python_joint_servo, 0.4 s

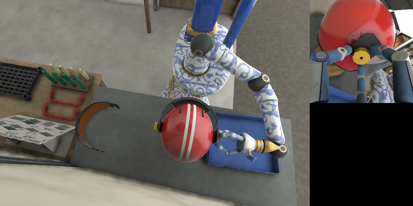R joints -78 107 -96 69 18 100 161, 476 143 204, -1 -100 0, -94 1 34, 44, tips 0 -30 146, 26 15 146, -26 15 146. Torso joints 513. Base. Camera 664 -81 1012, -35 -11 -93, -20 98 -4
arm.servo_j([-1.358, 1.860, -1.668, 1.212, 0.311, 1.737, 2.803])
arm.gripper.move(0.044)
arm.move_thumb(0.000, -0.030, 0.146)
arm.move_index(0.026, 0.015, 0.146)
arm.move_middle(-0.026, 0.015, 0.146)
torso.move(0.513)
base.move(0.000, 0.000, 0.000)

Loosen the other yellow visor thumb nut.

arm.servo_j([-1.358, 1.845, -1.644, 1.209, 0.290, 1.734, 2.731])
arm.gripper.move(0.029)
arm.move_thumb(0.000, -0.026, 0.146)
arm.move_index(0.020, 0.011, 0.146)
arm.move_middle(-0.021, 0.012, 0.145)
